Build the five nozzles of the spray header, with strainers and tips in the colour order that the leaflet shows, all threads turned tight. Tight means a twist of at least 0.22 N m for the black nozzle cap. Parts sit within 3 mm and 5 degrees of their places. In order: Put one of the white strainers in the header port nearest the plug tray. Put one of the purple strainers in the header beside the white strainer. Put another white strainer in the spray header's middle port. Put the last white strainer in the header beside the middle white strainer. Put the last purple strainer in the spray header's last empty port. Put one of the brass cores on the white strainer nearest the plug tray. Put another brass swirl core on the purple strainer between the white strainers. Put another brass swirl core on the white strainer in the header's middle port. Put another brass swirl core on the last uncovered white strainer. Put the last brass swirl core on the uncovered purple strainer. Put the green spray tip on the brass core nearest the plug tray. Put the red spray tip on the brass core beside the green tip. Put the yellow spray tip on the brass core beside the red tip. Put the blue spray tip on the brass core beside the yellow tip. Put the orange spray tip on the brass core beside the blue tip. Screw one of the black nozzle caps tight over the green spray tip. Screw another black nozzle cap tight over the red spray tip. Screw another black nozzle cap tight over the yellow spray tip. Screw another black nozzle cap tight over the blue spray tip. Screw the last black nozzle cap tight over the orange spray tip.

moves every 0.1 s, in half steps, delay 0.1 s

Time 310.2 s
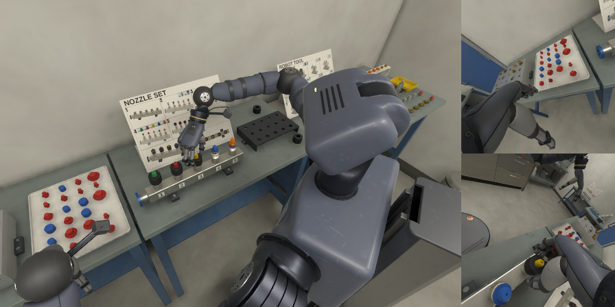C544 R469659407500600500475500403049t515515624i523578625m506578625r490540566l479539559e545607449 L409648302500600500583500444096t515512623i521394624m504394625r487393622l472396602e458644228

R500502498500390500500
R500500498502392500500
R500500500502406500500e428498450
R500498500502428498500
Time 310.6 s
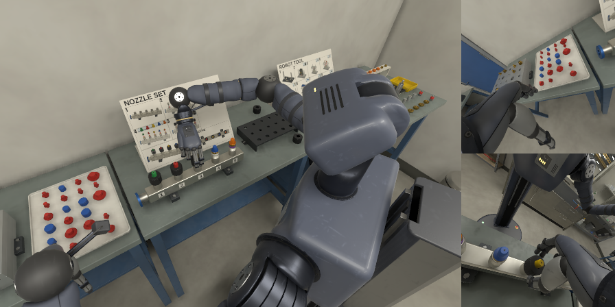C544 R469659406499600499551499414049t515515624i523578625m506578625r490540566l479539559e528608439 L409648302500600500583500444096t515512623i521394624m504394625r487393622l472396602e458644228

R500500502504460498500
R500500502504486500500
hold
hold
